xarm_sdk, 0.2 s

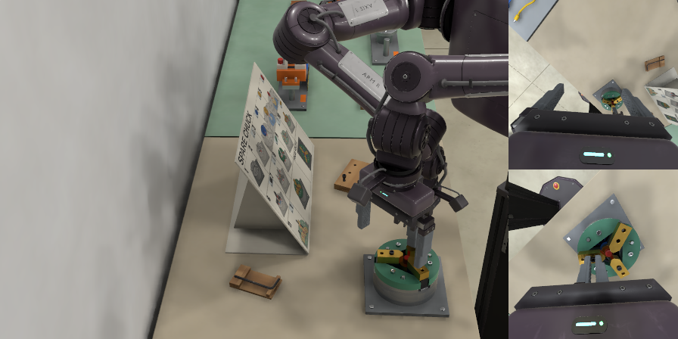R 257 -63 112, 0 0 -100, 97 22 0, 8. L 506 81 368, 0 0 -100, 0 -100 0, 110. Base. Camera 1168 626 1161, -47 -64 -61, -78 63 -5
right.set_servo_cartesian([256.5, -63.1, 112.1, -179.7, 0.0, 102.9])
right.set_gripper_position(59)
left.set_servo_cartesian([505.8, 81.2, 367.6, -179.9, 0.1, 0.0])
left.set_gripper_position(850)
base.move(0.0, 0.0, 0.0)

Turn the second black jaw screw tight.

right.set_servo_cartesian([256.6, -62.8, 111.7, -180.2, 0.1, 76.9])
right.set_gripper_position(2)
left.set_servo_cartesian([505.8, 81.3, 367.5, -179.9, 0.1, 0.0])
base.move(0.0, 0.1, 0.0)
